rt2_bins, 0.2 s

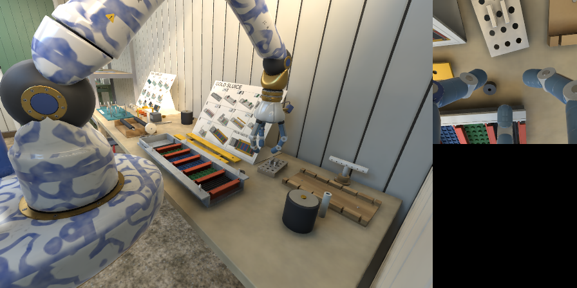R 552 -48 107, 1 1 -100, -58 -81 -2, 44, tips 0 -30 147, 26 15 147, -26 15 146. Base. Camera 60 -398 348, 59 71 -38, 78 -63 4

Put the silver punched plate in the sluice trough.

0 153 129 114 127 130 56 176 128 128 128 128 128 128 128 128 128 128 128 128
